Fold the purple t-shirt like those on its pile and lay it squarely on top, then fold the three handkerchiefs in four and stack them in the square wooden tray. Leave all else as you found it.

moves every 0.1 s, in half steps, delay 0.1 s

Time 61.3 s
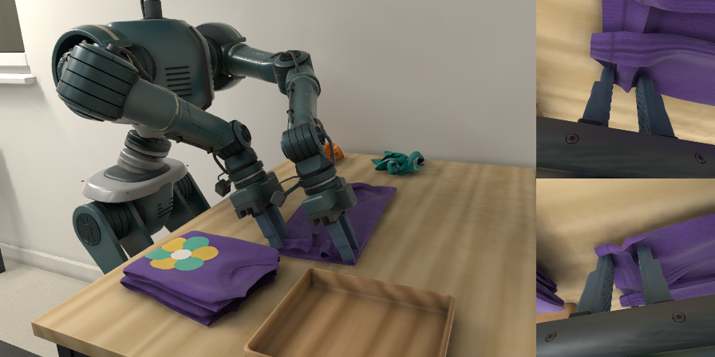C518 R503599450540590480544500590023e446515404 L533598436537591481544501590023e515525518

R504504506 L504504510
R504504508500500502495 L504504510502500500494
R504504508 L506504508
R502504506500500502497 L506504508502500500496
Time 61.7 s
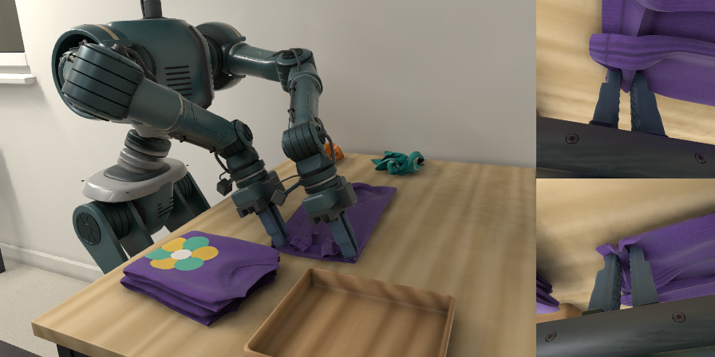C518 R504599452540590480544500590011e448515405 L534598438537591481545500590012e516524519

R502504506 L504504508
R502504506 L504506508
hold
R502504502502500500500
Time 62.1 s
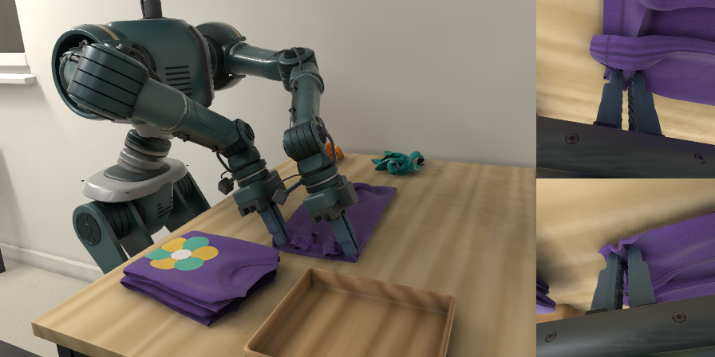C518 R504599452539590480544501590007e448515406 L534598439537591481545500589008e517524520

hold
hold
R502504504 L504504504
L504504506
hold
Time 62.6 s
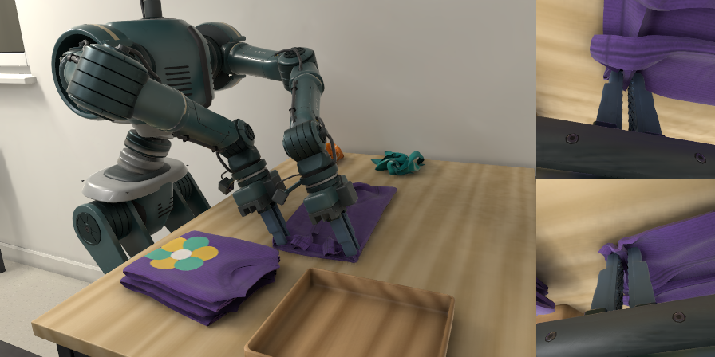C518 R505599453540590481544500590007e449515406 L535598439537591481545500589008e518524520

hold
hold
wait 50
R500482504 L502486504
R502462508 L504466508
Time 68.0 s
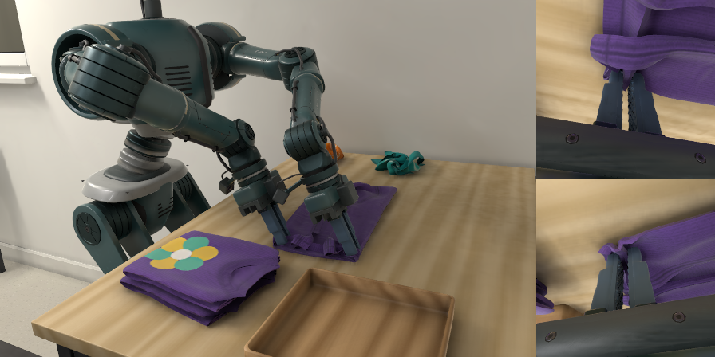C518 R505598453539590481544500590007e448515406 L535597439537591482545500590008e518523521

R506450514e506464506 L506452514
R508450518 L506450516
R509452522 L509452520
R511454524 L509454524e523462527
